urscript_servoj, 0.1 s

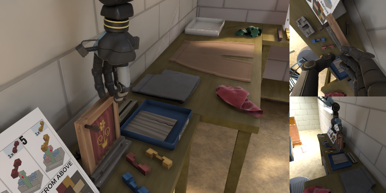R joints -39 25 -44 110 24 48 26, 674 39 259, 10 1 -100, 73 -68 6, 12, tips 0 -19 175, 30 17 178, 0 17 178, -30 17 178. Torso joints 497. Camera 437 589 603, 22 -82 -52, -97 -25 -1
servoj([-0.6796, 0.4292, -0.7690, 1.9265, 0.4220, 0.8402, 0.4492])
rq_move(234)
set_thumb([0.000, -0.019, 0.175])
set_index([0.030, 0.017, 0.178])
set_middle([0.000, 0.017, 0.178])
set_ring([-0.030, 0.017, 0.178])
set_torso([0.497])

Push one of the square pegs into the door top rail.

servoj([-0.7134, 0.4123, -0.8109, 1.9683, 0.4373, 0.8161, 0.5802])
rq_move(233)
set_thumb([0.000, -0.019, 0.176])
set_index([0.030, 0.018, 0.178])
